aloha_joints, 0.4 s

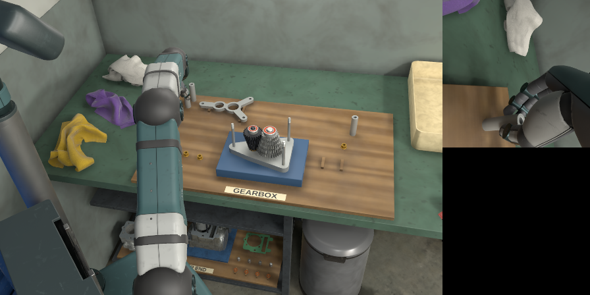R joints -58 48 63 27 -31, 463 632 63, 34 -5 -94, 14 99 0, 10, tips 16 35 124, 24 59 125, 6 60 125. Torso joints 479. Base. Camera -69 -478 930, 37 64 -67, 83 -55 -7
[-1.009, 0.846, 1.099, 0.475, -0.542, 0.11, 0.016, 0.035, 0.124, 0.024, 0.059, 0.125, 0.006, 0.060, 0.125, 0.479, 0.000, 0.000, 0.000]

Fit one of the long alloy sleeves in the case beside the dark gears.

[-0.995, 0.754, 1.179, 0.487, -0.543, 0.00, 0.017, 0.047, 0.120, 0.023, 0.053, 0.123, 0.006, 0.053, 0.122, 0.479, 0.000, 0.000, 0.000]
